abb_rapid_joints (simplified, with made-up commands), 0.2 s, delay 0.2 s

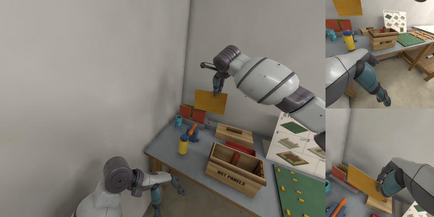R joints 96 39 -61 87 42 -95 61, 874 -274 356, 6 -3 -100, 89 -46 7, 0, tips 23 49 151, 31 69 152, 6 67 150. L joints 17 14 -14 139 52 -99 19, 375 -11 98, -40 -41 -82, -78 62 7, 119, tips 21 14 152, 30 -130 154, 6 -130 154. Torso joints 526. Base. Camera 171 6 645, 86 6 -51, 7 -100 0
T_ROB_R: MoveAbsJ [96.3,39.3,-60.8,86.7,41.9,-95.0,61.4], v10, fine, tool0;
T_ROB_R: g_MoveTo 0.0;
T_ROB_R: Set_thumb [23.1,48.9,151.3];
T_ROB_R: Set_index [30.5,68.8,151.6];
T_ROB_R: Set_middle [6.1,66.9,150.2];
T_ROB_L: MoveAbsJ [16.8,13.7,-14.5,138.8,52.3,-98.9,19.1], v10, fine, tool0;
T_ROB_L: g_MoveTo 119.0;
T_ROB_L: Set_thumb [21.4,13.5,151.9];
T_ROB_L: Set_index [29.9,-129.6,153.6];
T_ROB_L: Set_middle [5.8,-130.1,154.5];
Set_torso [525.9];
Set_base [0.0,0.0,0.0];

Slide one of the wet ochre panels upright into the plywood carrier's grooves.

T_ROB_R: MoveAbsJ [92.8,49.0,-58.0,104.4,46.7,-100.8,65.6], v400, fine, tool0;
T_ROB_R: Set_thumb [24.7,62.0,146.2];
T_ROB_R: Set_index [29.6,61.5,148.6];
T_ROB_R: Set_middle [6.8,61.6,148.0];
T_ROB_L: MoveAbsJ [16.8,13.7,-14.5,138.8,52.3,-99.0,19.1], v10, fine, tool0;
Set_base [-0.1,0.1,0.0];
